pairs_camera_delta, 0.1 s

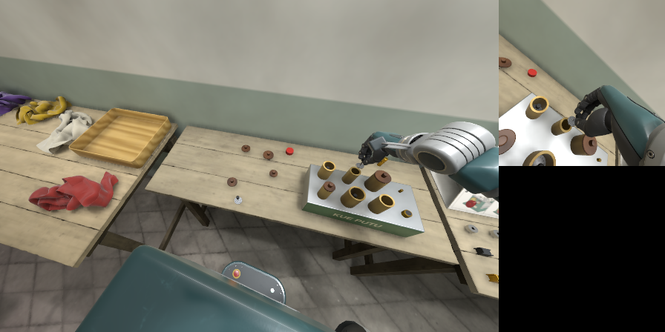R 361 -21 515, 3 52 86, 15 -85 51, 1, tips 14 39 124, 24 58 126, 6 53 124, -10 43 56, -22 42 51. Base. Camera 618, 0 -57 -82

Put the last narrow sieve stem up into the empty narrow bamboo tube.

position x=+1 y=+8 z=+11 rotation rx=-2.7 ry=-1.8 rz=+1.3 grip=-1 thumb thumb_x=+2 thumb_y=+6 thumb_z=-2 index index_x=-1 index_y=-8 index_z=-3 middle middle_x=+0 middle_y=+0 middle_z=+0 ring ring_x=+0 ring_y=+0 ring_z=+0 little little_x=+1 little_y=+0 little_z=+0 | base forward=+0 left=+0 turn_left=+0.0
